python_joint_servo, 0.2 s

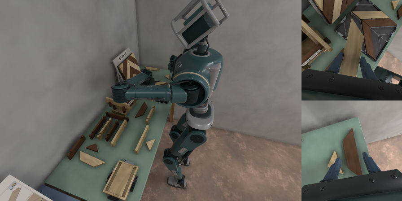R joints -36 46 30 116 -155 95 91, 236 -574 72, -4 -47 -88, -100 6 1, 60. L joints 89 19 -103 116 -111 54 39, 359 -73 176, 15 -45 -88, -91 -41 6, 47. Torso joints 455. Base. Camera 41 801 837, 24 -73 -64, -95 -31 -2
right.servo_j([-0.625, 0.808, 0.524, 2.017, -2.705, 1.652, 1.594])
right.gripper.move(0.060)
left.servo_j([1.559, 0.338, -1.799, 2.033, -1.945, 0.937, 0.686])
left.gripper.move(0.047)
torso.move(0.455)
base.move(0.000, 0.000, 0.000)

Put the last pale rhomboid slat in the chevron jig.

right.servo_j([-0.624, 0.807, 0.523, 2.015, -2.706, 1.649, 1.594])
left.servo_j([1.485, 0.171, -1.808, 1.904, -2.063, 0.964, 0.868])
left.gripper.move(0.039)
